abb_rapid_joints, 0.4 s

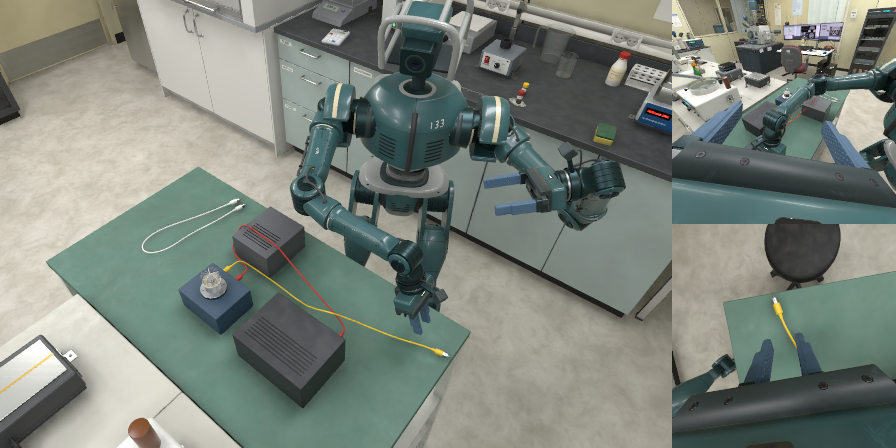R joints 82 6 -86 67 -99 69 -3, 559 72 88, 18 30 -94, 89 -45 3, 31. L joints 66 44 -18 95 -59 82 -46, 463 171 439, 12 -96 -24, -96 -6 -27, 110. Torso joints 391. Base. Camera 1221 -43 1085, -69 -10 -71, -16 99 1
T_ROB_R: MoveAbsJ [82.5,6.3,-86.4,67.4,-98.6,69.2,-2.8], vmax, fine, tool0;
T_ROB_R: g_MoveTo 31.3;
T_ROB_L: MoveAbsJ [66.0,44.2,-17.9,94.7,-58.8,81.8,-45.5], vmax, fine, tool0;
T_ROB_L: g_MoveTo 110.0;
Set_torso [391.3];
Set_base [0.0,0.0,0.0];

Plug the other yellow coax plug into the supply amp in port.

T_ROB_R: MoveAbsJ [79.0,-0.1,-84.6,55.4,-94.9,65.9,-18.7], vmax, fine, tool0;
